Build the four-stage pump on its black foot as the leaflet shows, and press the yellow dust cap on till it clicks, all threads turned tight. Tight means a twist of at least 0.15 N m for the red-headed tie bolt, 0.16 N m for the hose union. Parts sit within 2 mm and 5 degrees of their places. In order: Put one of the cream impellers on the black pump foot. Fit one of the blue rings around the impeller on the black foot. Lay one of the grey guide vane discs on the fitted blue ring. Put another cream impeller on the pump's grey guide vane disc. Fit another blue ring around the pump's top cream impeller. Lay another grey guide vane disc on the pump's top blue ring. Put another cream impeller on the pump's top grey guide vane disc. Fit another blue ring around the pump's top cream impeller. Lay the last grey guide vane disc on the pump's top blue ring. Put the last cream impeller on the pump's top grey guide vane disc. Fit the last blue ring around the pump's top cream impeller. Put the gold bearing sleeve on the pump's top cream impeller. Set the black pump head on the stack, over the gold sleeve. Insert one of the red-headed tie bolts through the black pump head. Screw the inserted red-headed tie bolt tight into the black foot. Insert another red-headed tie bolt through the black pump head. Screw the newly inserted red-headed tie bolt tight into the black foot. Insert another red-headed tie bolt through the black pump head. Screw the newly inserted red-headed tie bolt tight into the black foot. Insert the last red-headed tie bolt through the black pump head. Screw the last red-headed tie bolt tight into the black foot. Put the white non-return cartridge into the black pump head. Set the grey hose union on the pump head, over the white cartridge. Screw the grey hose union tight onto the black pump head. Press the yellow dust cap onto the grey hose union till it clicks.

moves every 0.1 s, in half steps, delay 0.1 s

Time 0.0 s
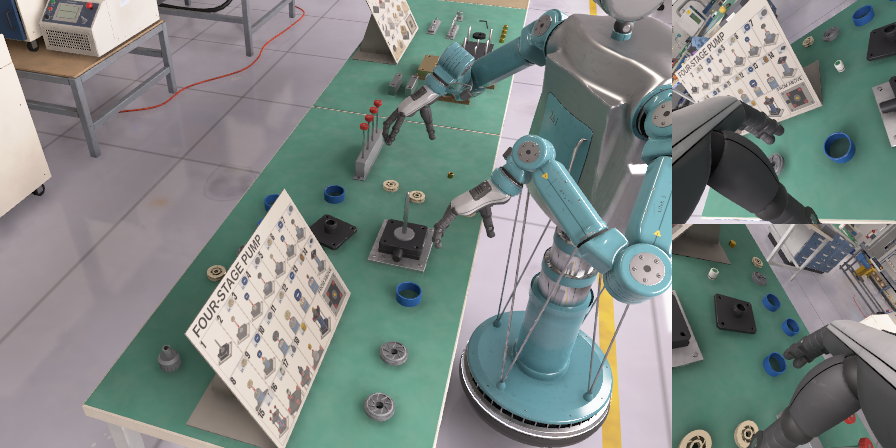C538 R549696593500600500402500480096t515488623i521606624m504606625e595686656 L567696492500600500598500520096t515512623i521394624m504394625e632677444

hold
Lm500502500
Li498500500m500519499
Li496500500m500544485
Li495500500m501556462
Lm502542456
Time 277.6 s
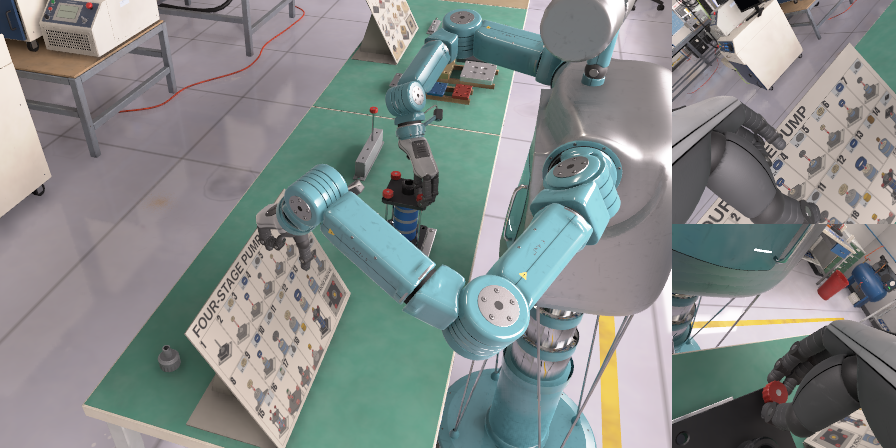C538 R549697529500600501508501400016t514530624i525562626m507562625e578629612 L480668445509599511579500439044t515494624i515413625m506456574e550646388

R502500501500568500500e518426505
R502500501498558499500e511442497
R504500502500554500500e509480505
R506502501501558498500t505517494e511538522
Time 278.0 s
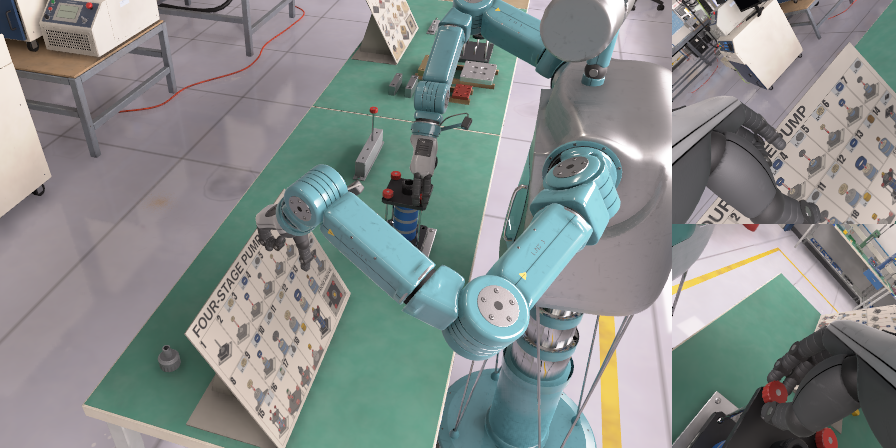C538 R549697529500600501462500407016t514530624i525562626m507562625e582619613 L479668445509599511579500439044t515494624i515413625m506456574e550647389

R504502500501568498500e508576524
R504502502500574500500
R503502499499584502500
R503502499502602501500e455546456
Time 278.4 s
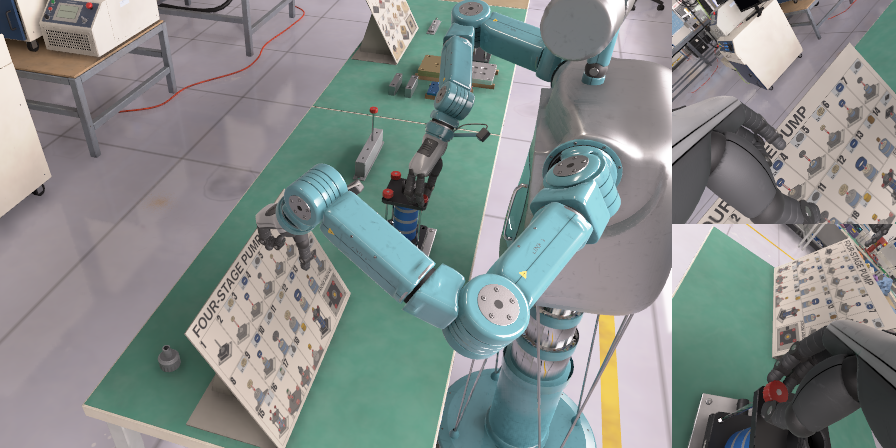C538 R550697530500600500420500440016t515531624i525563626m507562625e581632615 L480668445509599511579500439044t515494624i515413625m506456574e550646389

R503502499500616500500
R501500498500620500500t504516495i497489496e427534401
R502500496503618499500e427510384
R502502496503618499500e436464372
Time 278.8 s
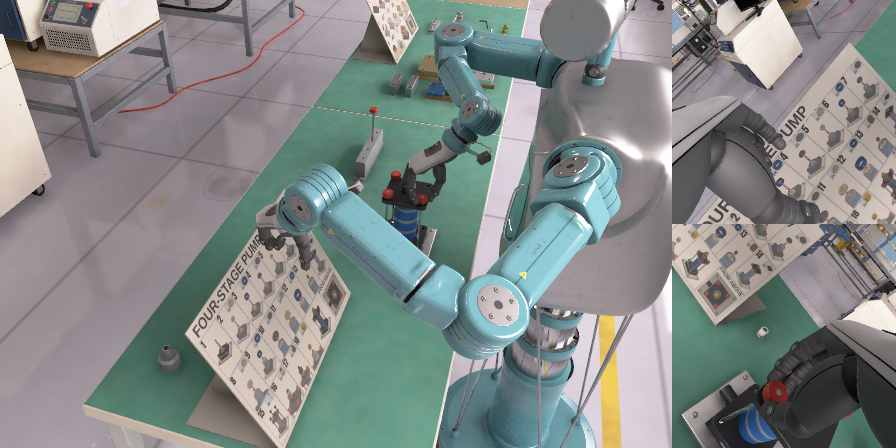C538 R550698529501600499402501522016t515531624i524562626m507562625e567638596 L480668446509599511579500439044t515494624i515413625m506456574e550646389

R502500496503618499500e452430376
R501500498503620499500e469450394
R501500498503598499500
R503500499503550499500
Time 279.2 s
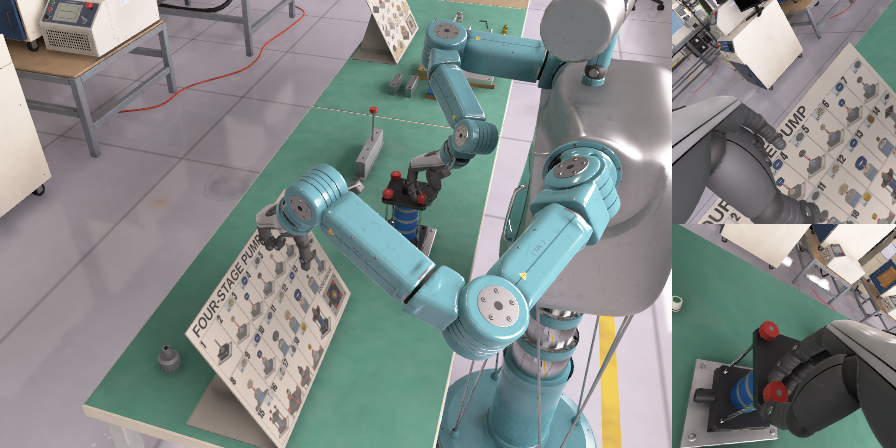C538 R550698529500600499450501586016t515531624i524562625m507562625e560630576 L480668445509599511579500439044t515494624i515413625m506456574e550647389

R503500499503514499500
hold
hold
R501500498t502509497i499494498m500496498
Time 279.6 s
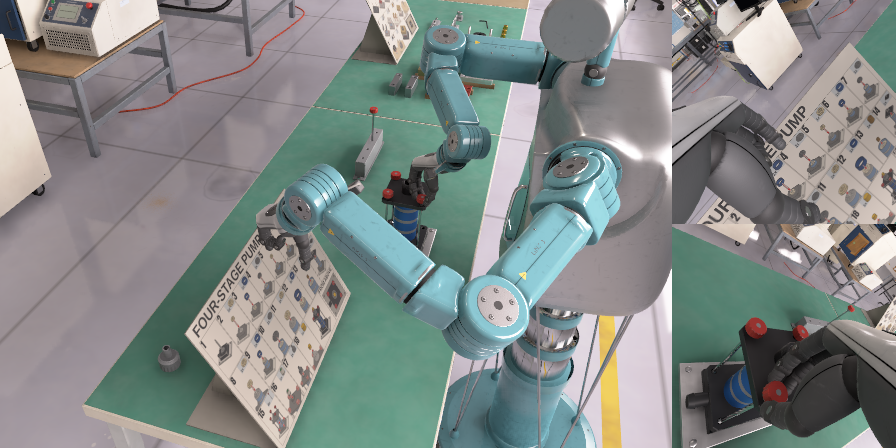C538 R550698529500600500455500589017t516531624i524563625m507562625e560631575 L479668445509599511579500439044t515494624i515413625m506456574e550647389

Rt500501500i500499500m500499500
R502498496t500499500i500501500m500501500e499510502
R503496495500494500500t500498500i500501500m500501500e500512504
R504492497498452499500t500498500i499501500m500502500e506496528
R502490501498406499500t500497500i499501499m500502499e516470556
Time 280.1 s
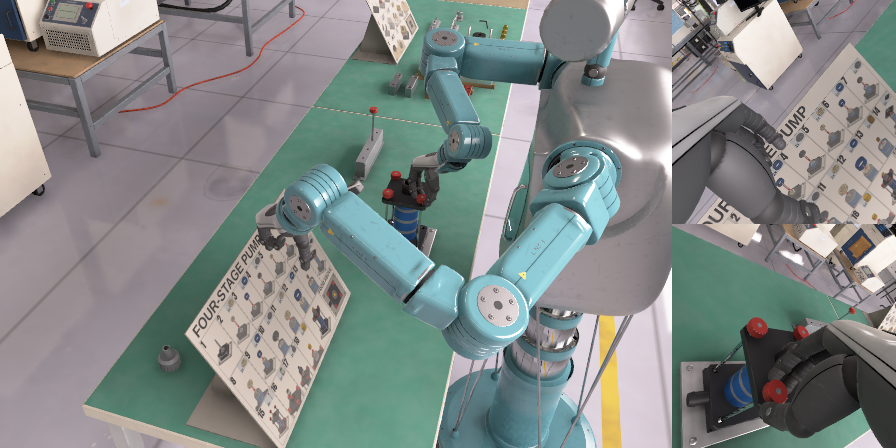C538 R550697529500600500443500582022t516529624i525567626m507566626e560632577 L479668445509599511579500439044t515494624i515413625m506456574e550647389

R501490503500386500500t500496500i499503499m500504499e526456576
R498490504500382500500i499503499m500504499e540456593
R498496504500382500500i500503500e552466608
R498498504500382500500i500501500m500501500
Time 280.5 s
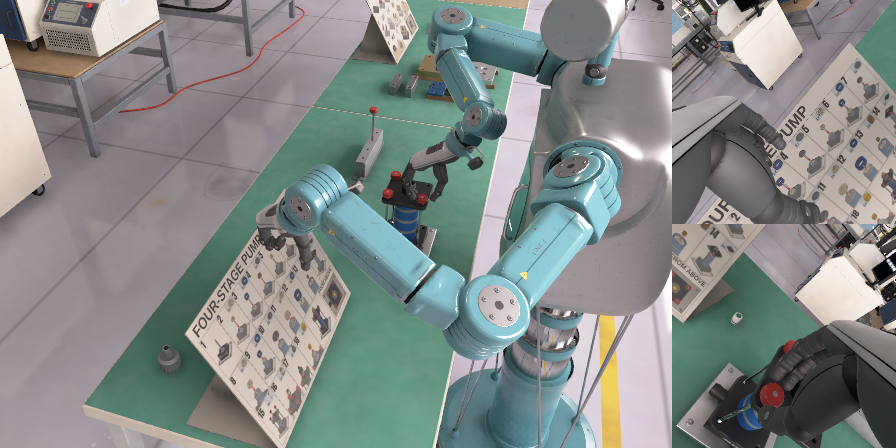C538 R550695529500600501400500510029t516525624i524570625m507570625e568623596 L480668445509599511579500439044t515494624i515413625m506456574e550647388

R498500504498382499500e573476603
R499498502498386499500
R499498502498404499500e547462540
R497498501498422499500
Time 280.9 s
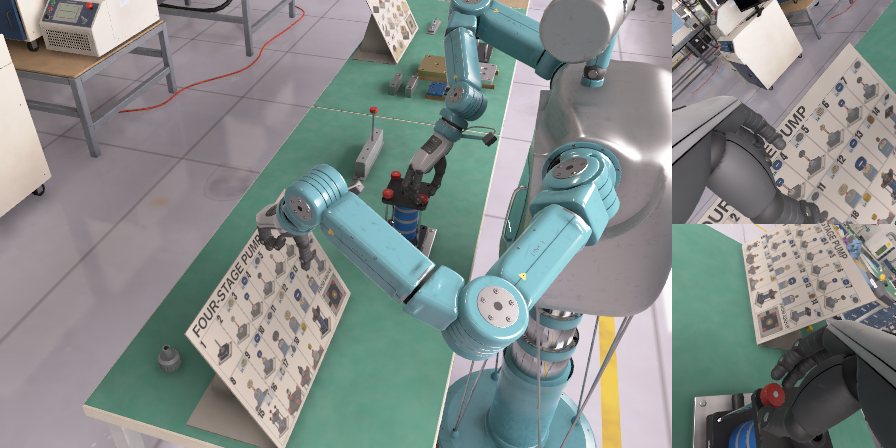C538 R550695529500600501425501434030t516525624i524570625m507570625e580617611 L480668446509599511579500439044t515494624i515413625m506456574e550647389

R498500499498430499500e508430475
R497500501498440499500e499422454
R493498501497456501500e496452464
R494498499499466502500
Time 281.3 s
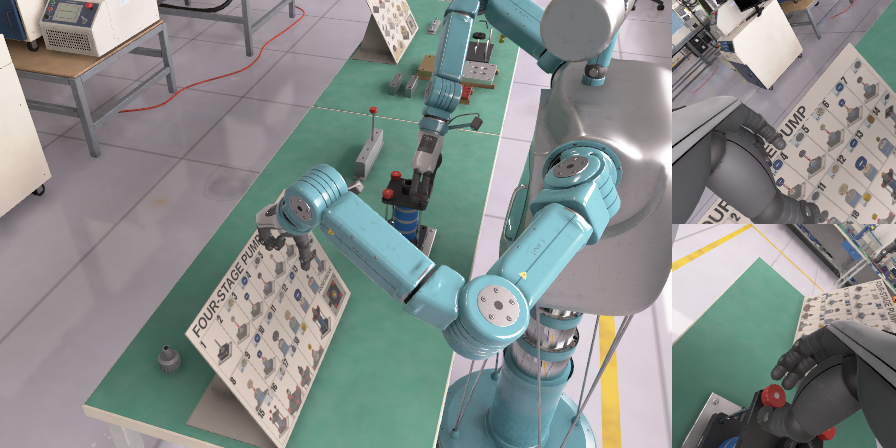C538 R550695529500600500460500408030t516525624i524570625m507570625e581604605 L479668445509599511579500439044t515494624i515413625m506456574e550646389

R498500499500468500500
R500500500500466500500e499584545
R500500500500464500500
R499500502500466500500e496572521
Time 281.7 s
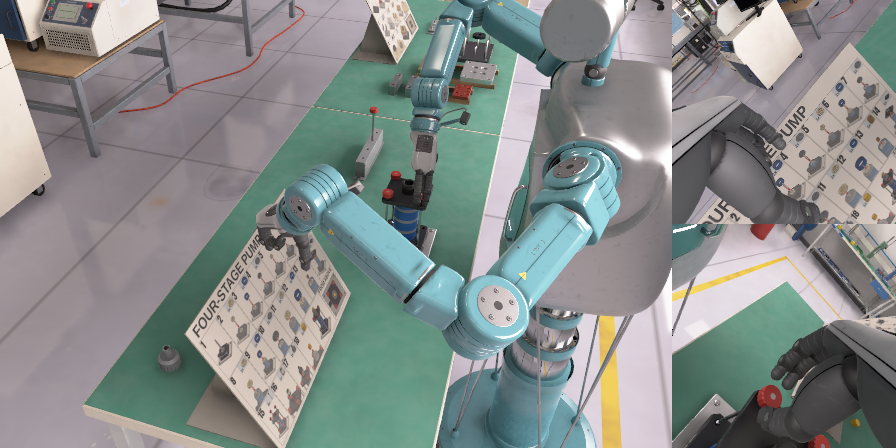C538 R549695529500600500484500401030t516525624i524570625m507570625e581617611 L480668446509599511579500439044t515494624i515413625m506456574e550647389

R500500500500448500500e488592510
R500502500500418500500
R500502500500396500500
R499500497500384500500
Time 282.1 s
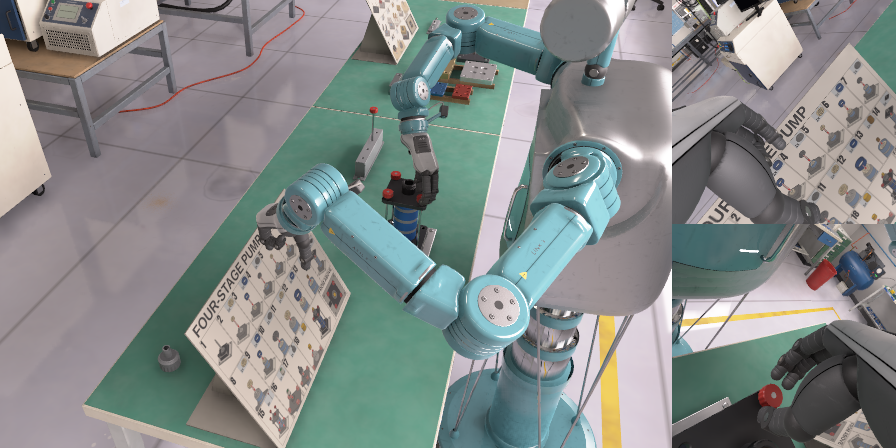C538 R550695530500600500539500408030t516525624i524570625m507570625e575634609 L480668446509599511579500439044t515494624i515413625m506456574e550647389

R499502497500382500500
R499504497502382501500e444510403
R501508498502382501500e450496397
R501512498504380502500e459486400
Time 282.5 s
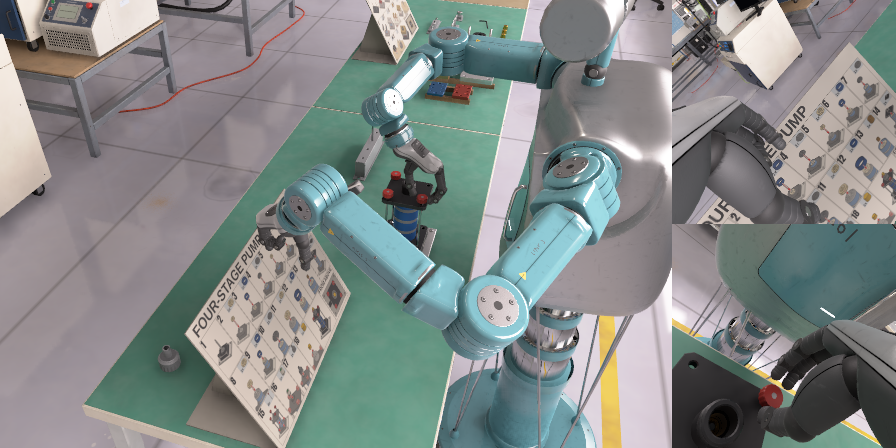C538 R550696529500600499596499471030t516525624i524570625m507570625e564638590 L479668445509599511579500439044t515494624i515413625m506456574e550647389

R501514498504402502500e473486421
R498508499504450502500
hold
hold
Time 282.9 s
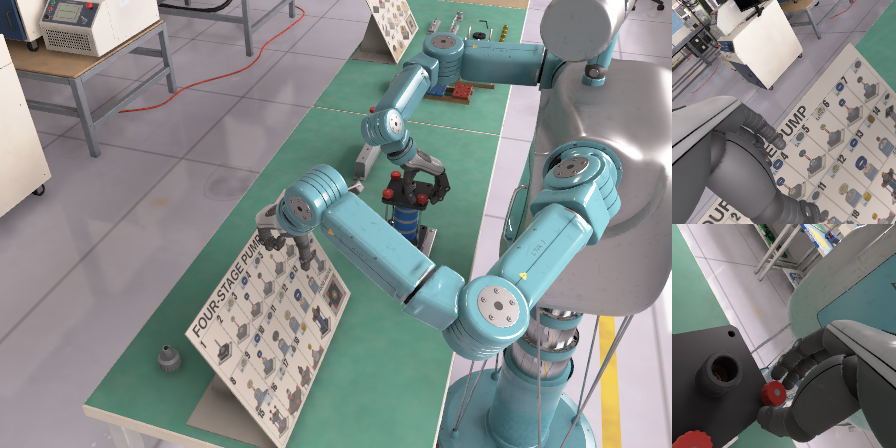C538 R550698529500600500599500515030t516525624i524570625m507570625e561636580 L480668445509599511579500439044t515494624i515413625m506456574e550647389

hold
hold
Ri500498500m500498500
Rt500503500i500496500m500496500
Ri500496500m500496500
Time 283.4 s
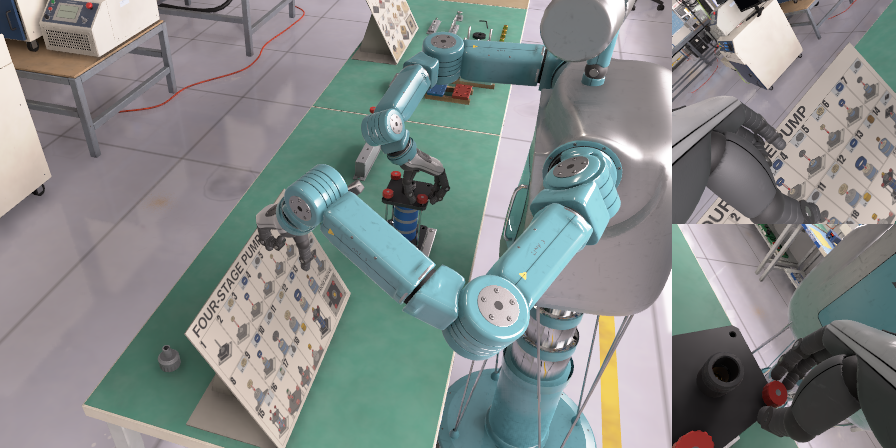C538 R550698529500600500599500514029t516525624i524569625m507569625e561636580 L480668445509599511579500439044t515494624i515413625m506456574e550647389

Ri500496500m500496500
Rt499502500i500496500m500496500
Rt499502500i500496500m500496500
Rt500503501i500501500m500496500
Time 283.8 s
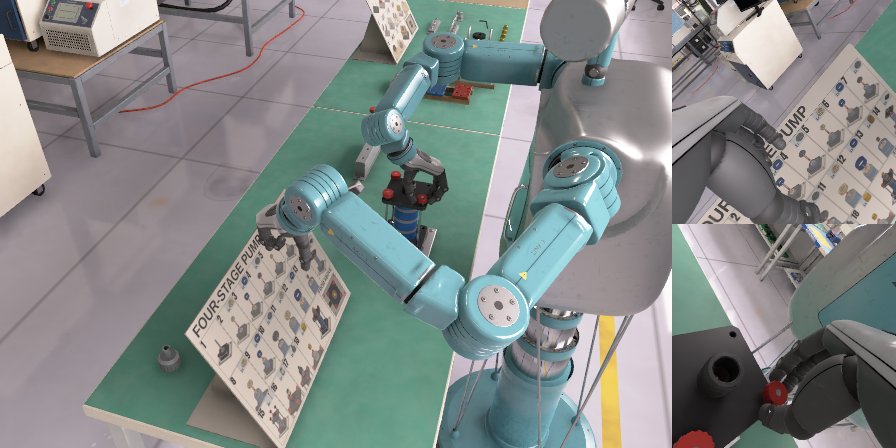C538 R550698529500600500599500514021t515528624i524564625m507564625e561636580 L480668445509599511579500439044t515494624i515413625m506456574e550647389

R500500500500508500500t500501500i500499500m500499500
R500500500500548500500t501508498i499495498m500497498
R499502502500592500500t501511496i499493498m499495497e521506567
R498500504500612500500t502512497i499493498
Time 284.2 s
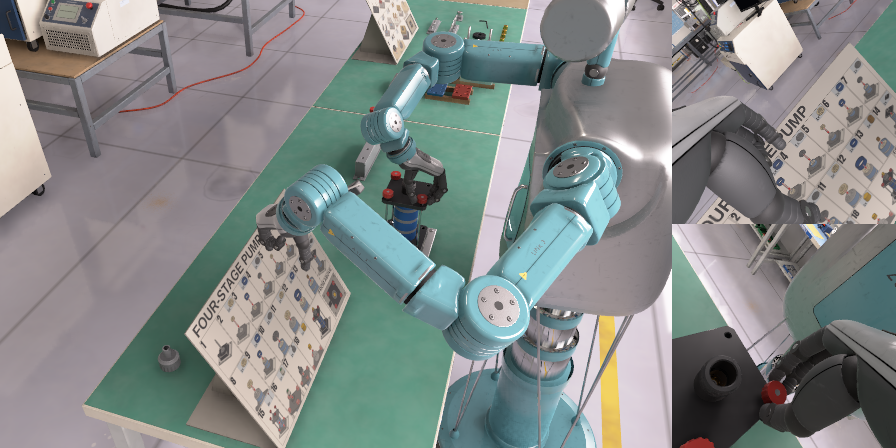C538 R549698529500600501600500490018t515529624i524563625m507562625e563637587 L479668445509599511579500439044t515494624i515413625m506456574e550647389

R501500503500618500500t502513496m500495498e543498595
R501500503498620499500t503514496i499492498m500494498
R501500503497618501500t504515496e558480588
R501500503499614502500t504516496i498491498m500492498
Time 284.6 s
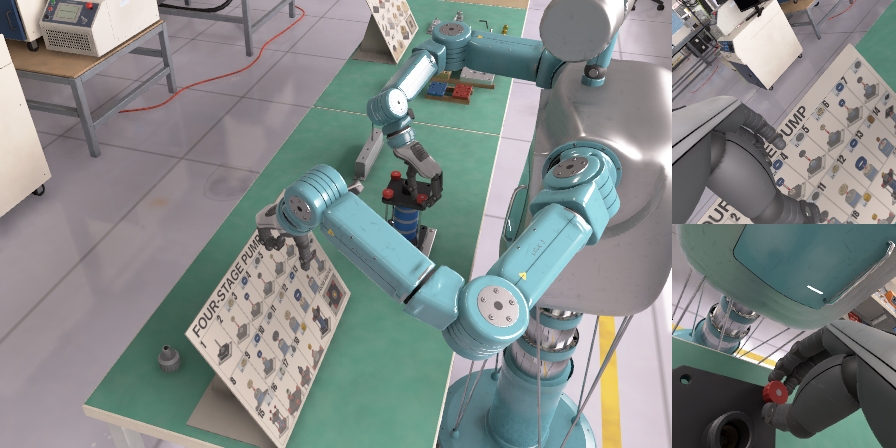C538 R549698529500600501557501418017t514530623i524563625m506562624e573635606 L479668445509599511579500439044t515494624i515413625m506456574e550647389

R502500501500610500500e548442552
R502500501498590499500e534428529
R502500501497568501500
R504502502498556499500
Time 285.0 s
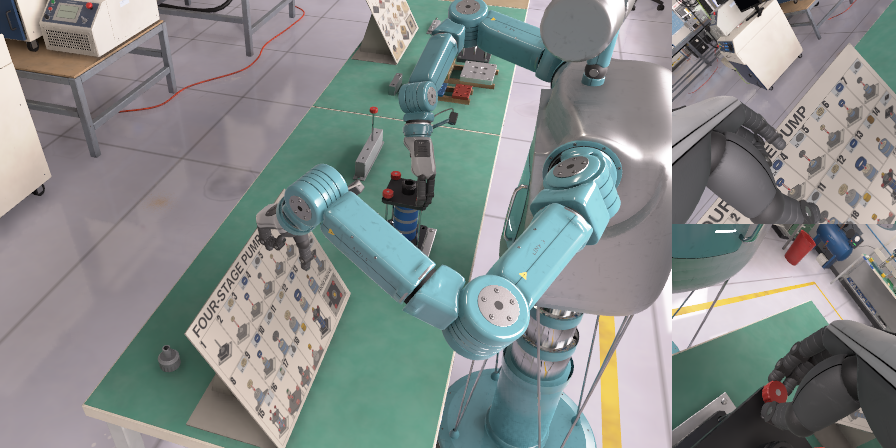C538 R549698529500600501487501401016t514530624i524563626m507561625e580622613 L480668445509599511579500439044t515494624i515413625m506456574e550646389

R504502500498552499500e507480504
R506502501501556498500e510538519
R506502501501568498500e508572524
R504502500500578500500
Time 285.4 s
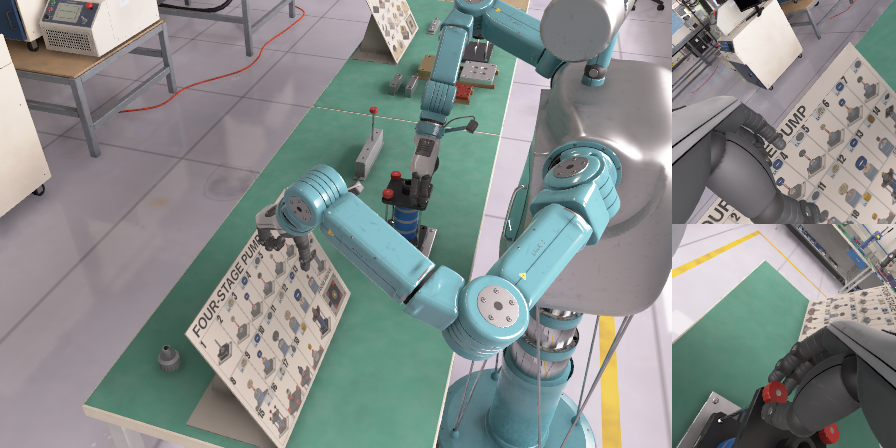C538 R550698529501600500448501415016t514531624i524563626m507562625e582626615 L479668445509599511579500439044t515494624i515413625m506456574e549647389

R504502500501588503500
R503502499502602501500
R503502499500614500500
R504502497500618500500t505515495i499490497e430542401
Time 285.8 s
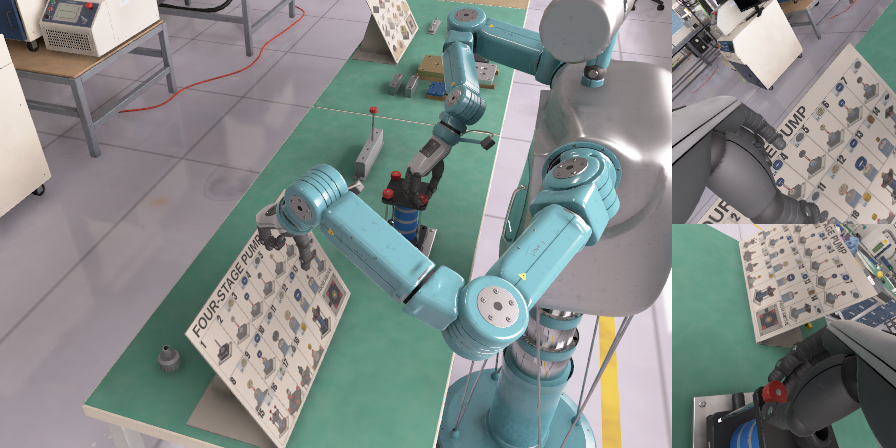C538 R550698530501600500405501468016t514531624i524563626m507562625e574637608 L480668445509599511579500439044t515494624i515413625m506456574e549647389

R504502497502618501500e430514383
R502502496503618499500e437466373
R502502496503618499500e452432376
R502500496502620501500e469450390
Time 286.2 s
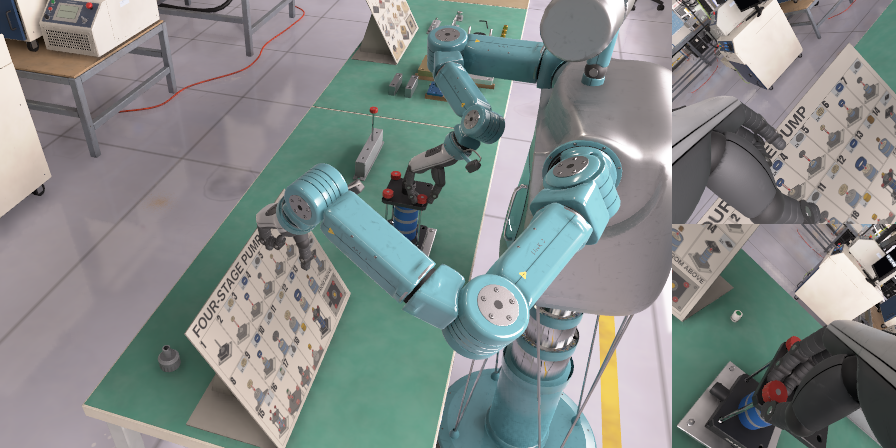C538 R550698529501600499415501552016t515531624i525563626m507561625e562631584 L480668446509599511579500439044t515494624i515413625m506456574e550647389

R502500496502598501500
R502500496503550499500
hold
hold
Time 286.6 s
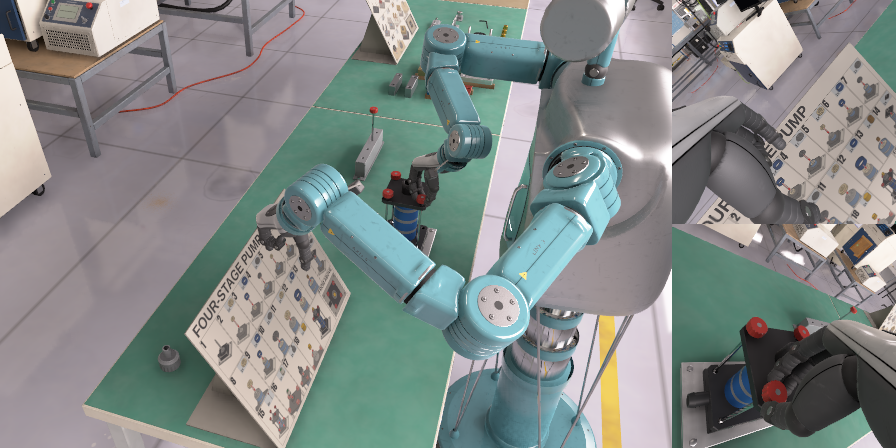C538 R550698529499600500455500589016t515531624i525563626m507561625e560631575 L480668445509599511579500439044t515494624i515413625m506456574e550647389

R499500497
Rt502509497i499495498m499496498
Rt500501500i500499500m500499500
R500500496500500500500t500499500i500501500m500501500e499510502
R503498495t500498500i500502500m501502500
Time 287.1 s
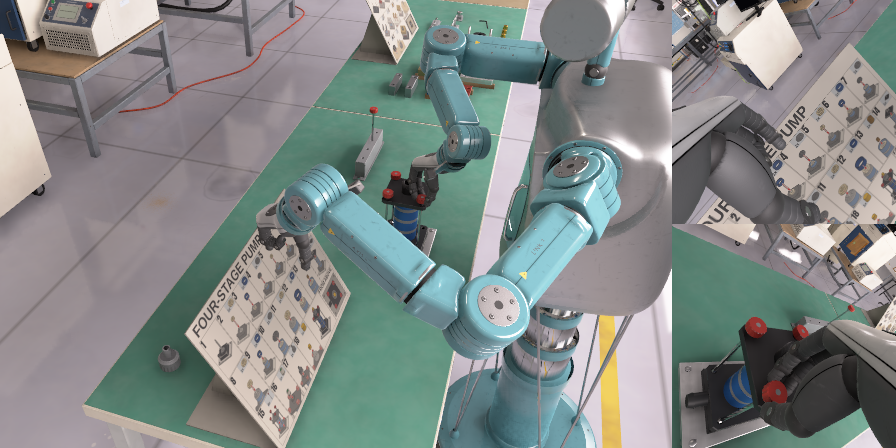C538 R550698529499600500455500589019t515529624i525564626m506563625e560632575 L480668445509599511579500439044t515494624i515413625m506456574e550647389

R503494495501478498500t500498500i500502500m500502500e501506512
R502492496501432498500t500497500i500502500m500502500
R502490501498396499500t500496500i499504499m500505499
R500490504498382499500i499504499e533454589
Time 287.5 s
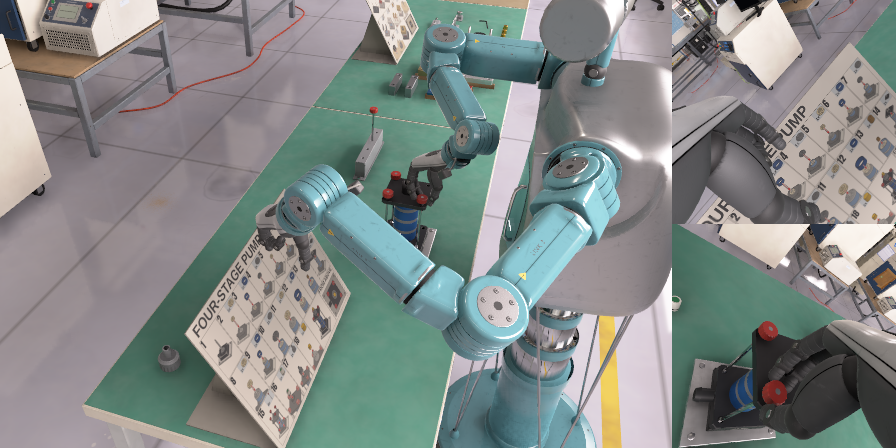C538 R550696529500600500422500562026t515527624i525567626m507567626e561629582 L479668445509599511579500439044t515494624i515413625m506456574e550647389

R500492504500382500500i499503499m500504499e545456600
R498496504500382500500i499500500m500501500e558468609
R496500503500382500500i500499500
R498500504500382500500e570476590
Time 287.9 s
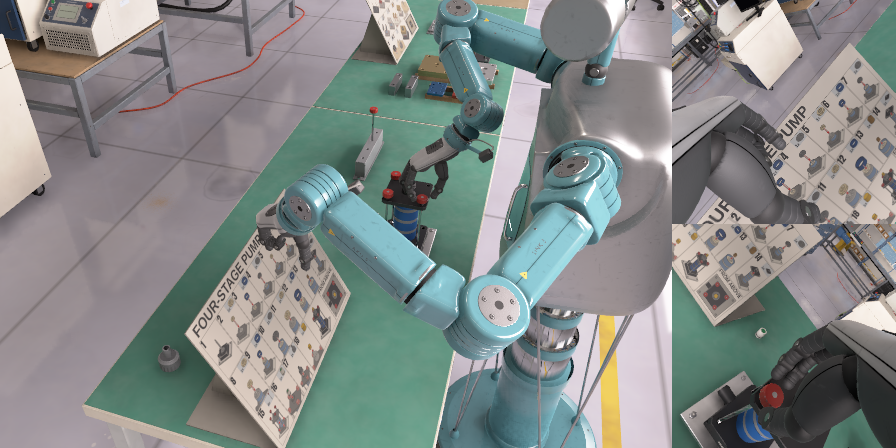C538 R550695529500600501402500479030t515525624i524570625m507570625e573622604 L480668445509599511579500439044t515494624i515413625m506456574e550647388

R499500502498392499500m500499500
R497500501498412499500e538454526
R497498501498428499500
R498500499499434497500
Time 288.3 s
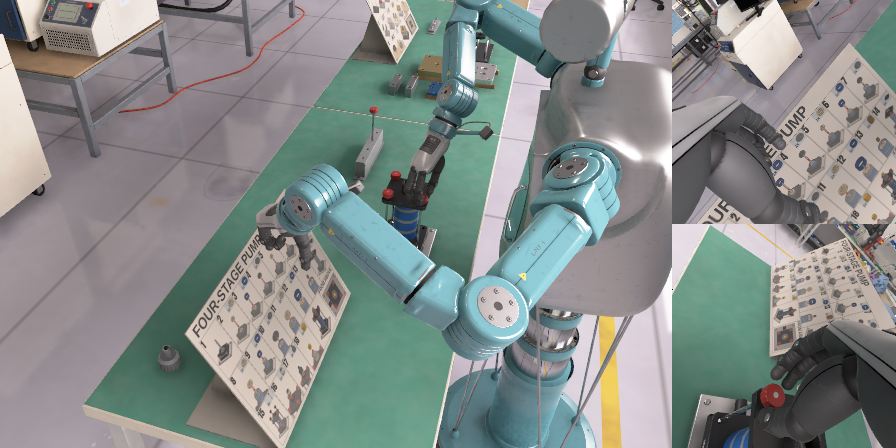C538 R550695529500600501439501421030t515525624i524569625m507569625e582612610 L480668445509599511579500439044t515494624i515413625m506456574e549647389

R496498500498446499500e495428453
R493498501497462501500e496470478
R496500500499468502500
R500502500500468500500
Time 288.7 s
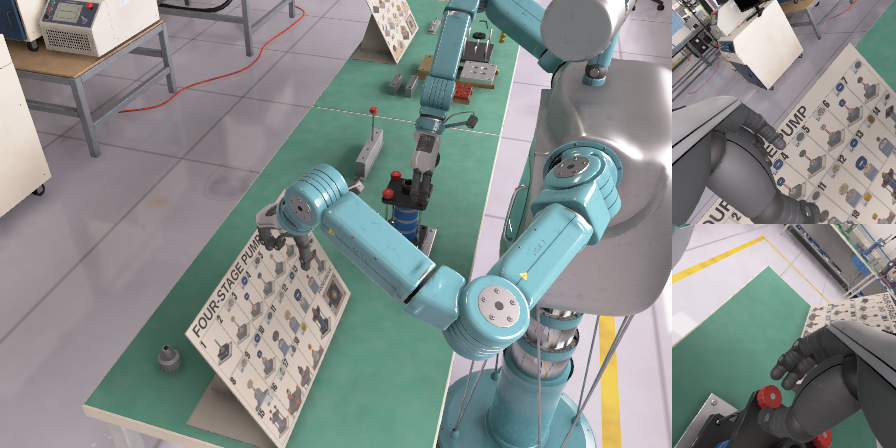C538 R550695529499600500468500405030t515525624i524569625m507569625e581606606 L480668445509599511579500439044t515494624i515413625m506456574e550647389

R500500500501466498500e498582539
R500500500500466500500
R500500500500466500500e495570518
R500500500500444500500e488592510
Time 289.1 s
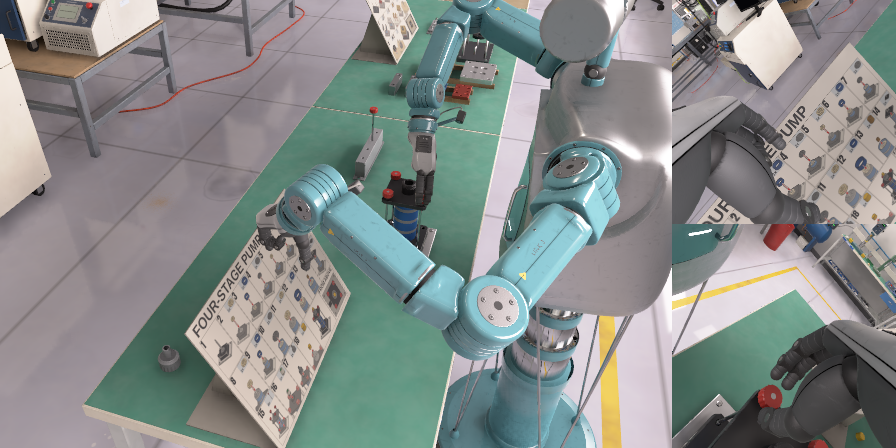C538 R550695529500600500492500400030t515525624i524569625m507569625e580622612 L480668445509599511579500439044t515494624i515413625m506456574e550647389

R499502502500412500500
R497502501500392500500
R499500497500384500500
R500502496500382500500e440518408
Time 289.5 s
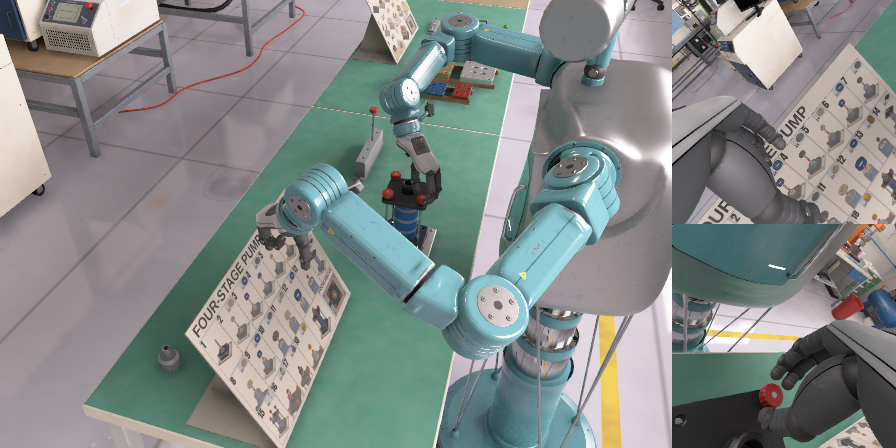C538 R549695529500600500561500421030t515525624i524569625m507569625e572637604 L479668445509599511579500439044t515494624i515413625m506456574e550647389

R500504496502380501500
R501510498502380501500e453496399
R501514498504382502500e464486405
R500512500504412502500e478488430
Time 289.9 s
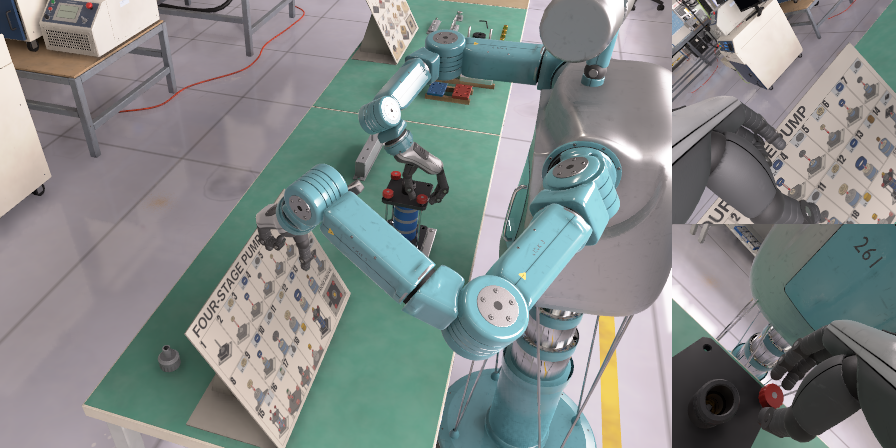C538 R550697529501600499600499497030t515525624i524569625m507569625e562637584 L479668445509599511579500439044t515494624i515413625m506456574e550647389

R498506499504460502500
hold
R499500502
hold
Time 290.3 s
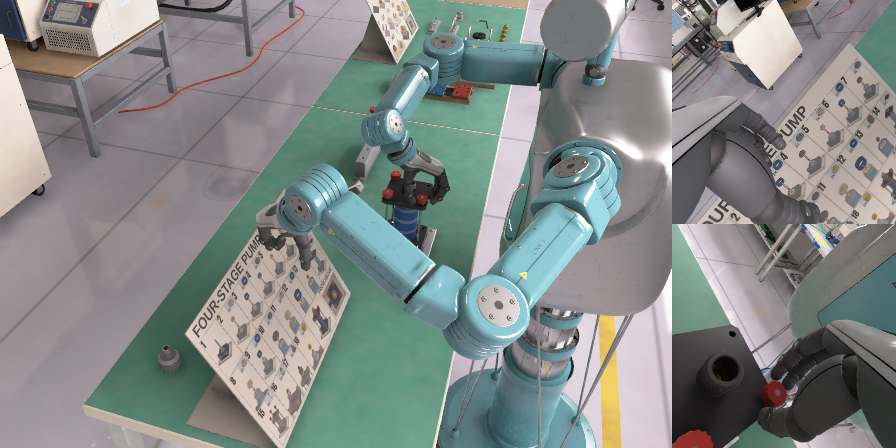C538 R550698529500600500599500515030t515525624i524569625m507569625e561636580 L480668445509599511579500439044t515494624i515413625m506456574e550647389

Rt500504500i500496500m500496500
hold
Ri500496500m500496500
Rt500503500i500496500m500496500
Rt500503500i500496500m500496500
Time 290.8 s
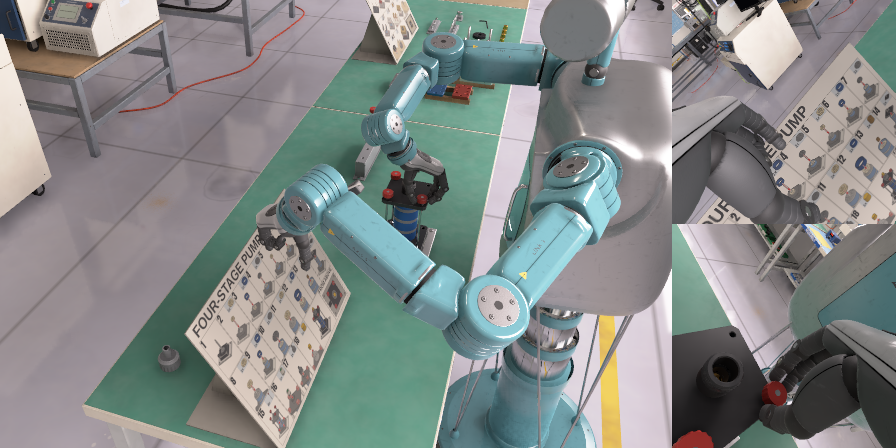C538 R550698529500600500599500514022t515528624i524565625m507565625e561636580 L480668445509599511579500439044t515494624i515413625m506456574e550647389

Rt500499500i499500500m500501500
Rt501506499i499498499m500498499
Rt502513496i499495498m499495498
R500502500500530500500t502517495i499492498m499493497
R499502502500576500500e518504557
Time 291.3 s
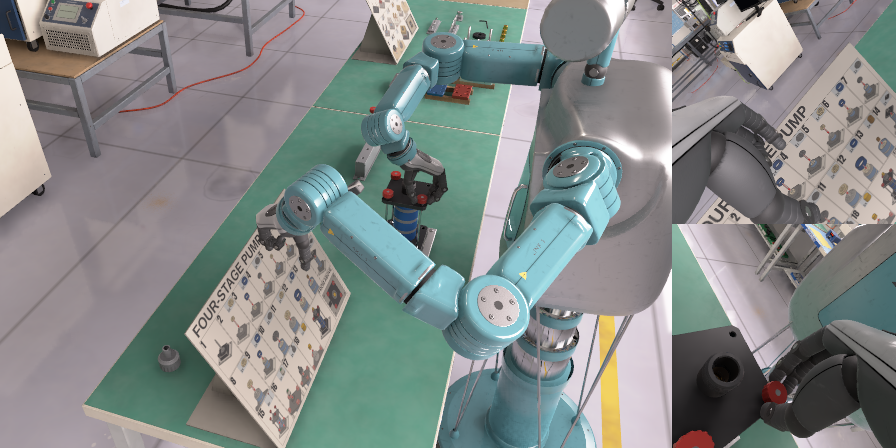C538 R549698529500600501600500506017t515530624i524564625m506562624e561637581 L479668445509599511579500439044t515494624i515413625m506456574e550646389

R501500503500608500500t502516496i499491498m500494498
R501500503500616500500t502516495e541500595
R501500503498618499500
R501500503500618500500e556484592
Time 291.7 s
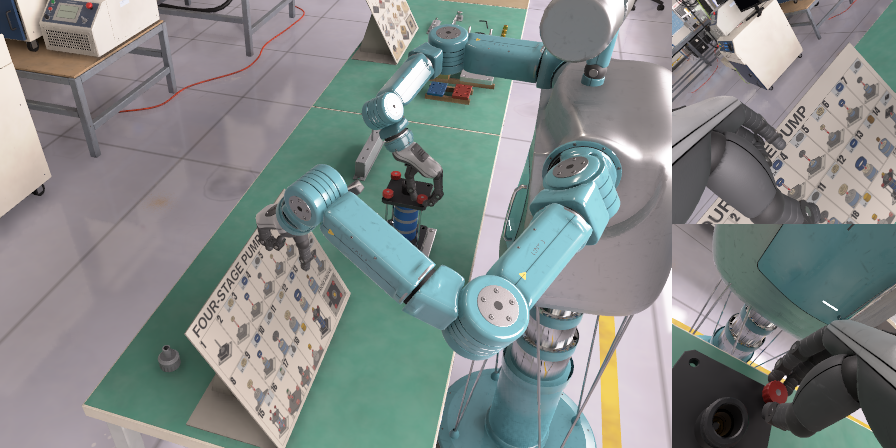C538 R549698529500600501572501431016t513531624i525563625m506562624e569637600 L479668445509599511579500439044t515494624i515413625m506456574e550647389

R501500503499616502500
R502502501499612502500e555454567
R502502501497600501500e540430536
R502500501498576499500
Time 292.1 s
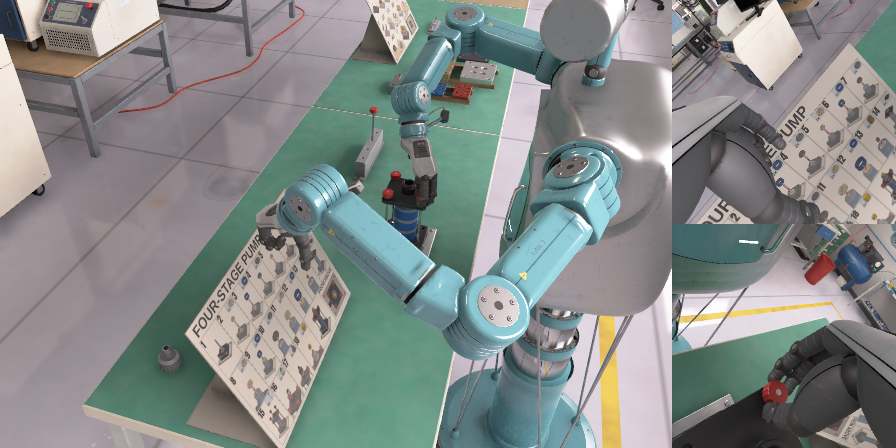C538 R549698529500600501499501400016t513531624i525563625m506562624e579627612 L480668446509599511579500439044t515494624i515413625m506456574e550647389

R502500501498560499500
R503502499500554500500t505515495e508456497
R504502500500554500500e509504509 Le500500500
R505502498501562498500e510562528
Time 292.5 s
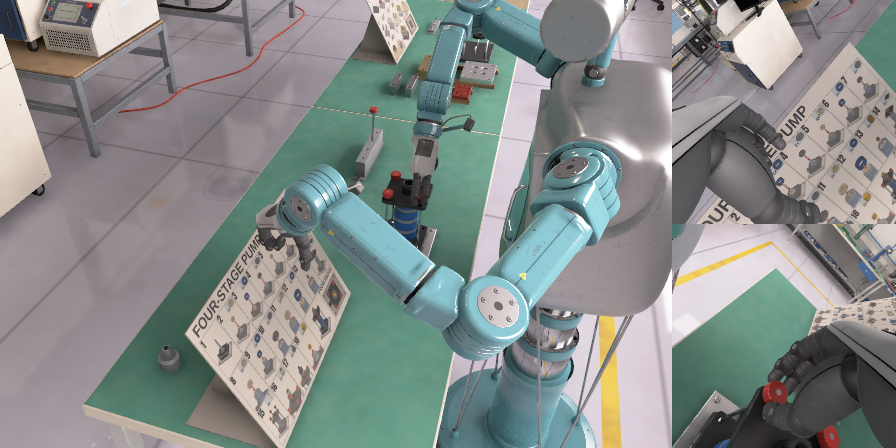C538 R549698529500600500458500409016t513531623i525563625m506562625e582619613 L479668445509599511579500439044t515494624i515413625m506456574e550647389

R504502500501574498500
R503502499500582500500
R503502499500596500500
R503502499500612500500
